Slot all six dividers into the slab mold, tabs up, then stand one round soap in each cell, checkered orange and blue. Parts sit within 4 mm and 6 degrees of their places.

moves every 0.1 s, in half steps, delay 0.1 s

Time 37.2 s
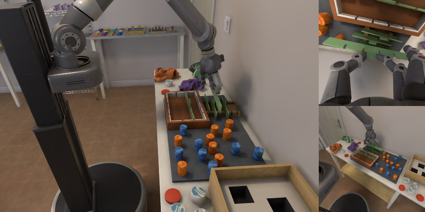C532 R564624481527596502483503598026t500474675i530595676m500522677r470595676e476488495

R399502504497498502500
R398502505497496502500
R399500504497496502500
R399502504
R406508504497498502500
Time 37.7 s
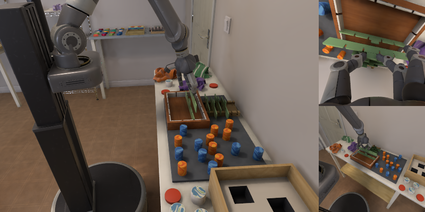C532 R536624482527596500480505598026t500474675i530595676m500522677r470595676e462475492

R434520504
R462530503
R484522499
R496508498
hold
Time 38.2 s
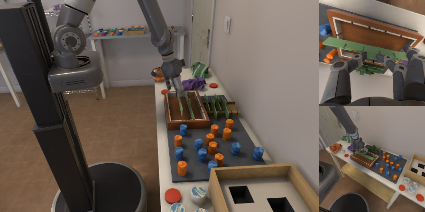C532 R525629482526596499479506598026t500474675i530595676m500522677r470595676e462474488

hold
hold
hold
R498502501502498499500
R498504501503494498500
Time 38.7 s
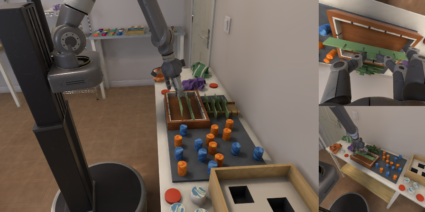C532 R525629483526596500479506598026t500474675i530595676m500522677r470595676e462474487

R500508500
R498514501
R499520506
R499522506
R500520503
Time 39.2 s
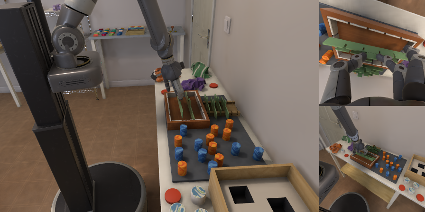C532 R525633483527596501477505597026t500474675i530595676m500522677r470595676e467476482

R500520503
R500522497504500499500
R500520493508500501500
R501518494508500501500t500510497i500499501m500488496r500499501
R500516497507500500500
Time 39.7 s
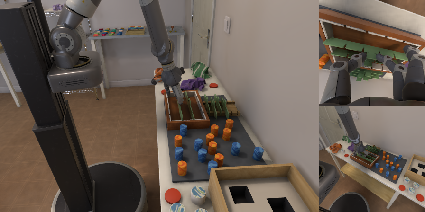C532 R525639483526596505477501597025t500473675i530595676m500522677r470595676e474479471

R500510500
R500502497
hold
hold
Rt500508498m500490497
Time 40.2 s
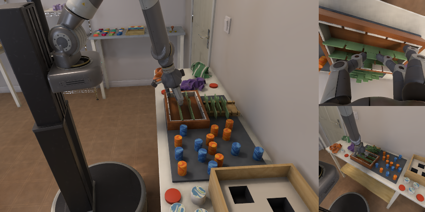C532 R525640483527596507477499597025t500474675i530594677m500522677r470594677e475481466

Rt500503499m500496499
Rt500499500m500501500
Rt500498500m500502500
Rt500496500m500503500
Rt500496500
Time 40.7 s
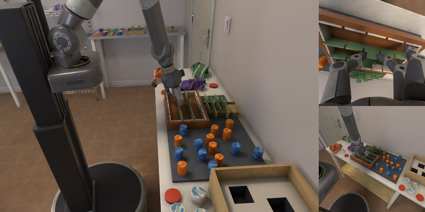C532 R525640483527596507477499597030t500472675i530594677m500525678r470594677e475481466

Rt500497500
Rt500499500i500515492m500503500r500515492
Ri500517491r500517491
Ri500517490r500517490
R500496500t500499500i500516489r500516489
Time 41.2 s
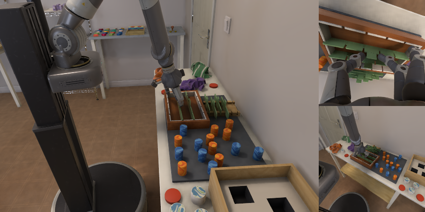C532 R525640483527596507477499597036t500469675i530609668m500528678r470609668e475481466

R500478500i500514490m500501500r500514490
R501460502i500511492r500511492
R514456505
R529464506500502503500i500502498r500502498
R546476509499508508500
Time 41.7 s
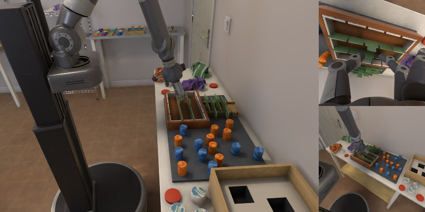C532 R528631483526596507478499597038t500468675i530623659m500529678r470623659e468475476

R555488512497512512500i500502498r500502498e507522584
R561496512495514514500i500503497r500503497
R571498510496516515500
R584498513496518518500
R591502516497520520500i500504496r500504496
